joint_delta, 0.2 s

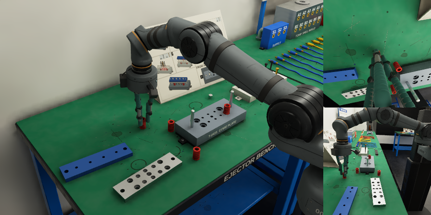R joints 78 7 67 47 -21 75 -46, 139 -665 37, 0 -3 -100, -87 -50 2, 22. Torso joints 761. Base. Camera 681 104 722, -52 -64 -56, -78 63 0

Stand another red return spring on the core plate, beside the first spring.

R500500486504495512496490
